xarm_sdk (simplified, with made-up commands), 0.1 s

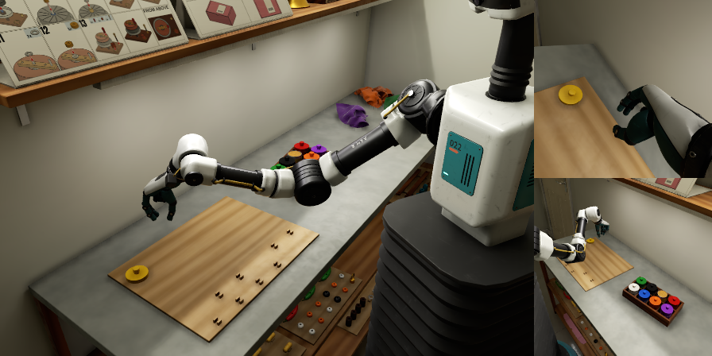R 609 -475 125, -1 0 -100, 81 -58 0, 28, tips 15 25 124, 24 68 125, 6 68 125, -10 40 66, -21 39 60. Base. Camera 723 532 792, -34 -80 -50, -92 40 -1
arm.set_servo_cartesian([609.3, -475.5, 125.2, -179.9, 0.4, 54.3])
arm.set_gripper_position(244)
arm.move_thumb(14.9, 25.5, 124.0)
arm.move_index(23.6, 67.9, 125.1)
arm.move_middle(6.2, 68.2, 124.9)
arm.move_ring(-10.0, 40.0, 65.7)
arm.move_little(-21.4, 39.3, 59.9)
base.move(0.0, 0.0, 0.0)

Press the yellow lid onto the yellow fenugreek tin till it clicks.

arm.set_servo_cartesian([608.3, -475.1, 126.1, -179.9, 0.3, 54.3])
arm.set_gripper_position(247)
arm.move_thumb(14.8, 25.4, 124.0)
arm.move_index(23.5, 67.8, 125.1)
arm.move_middle(6.1, 68.8, 124.9)
arm.move_ring(-10.0, 40.0, 65.2)
arm.move_little(-21.2, 39.3, 60.0)
base.move(27.8, 1.5, 4.4)
